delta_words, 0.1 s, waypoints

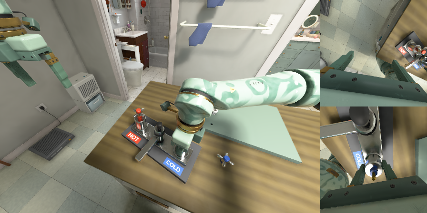R 78 354 179, 1 100 0, 51 0 86, 47. L -339 168 284, 0 100 0, 100 0 -8, 110. Base. Camera 441, 0 69 73, 100 0 0

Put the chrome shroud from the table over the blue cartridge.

R right 0 cw 1 open 17 L right 0 B500500500
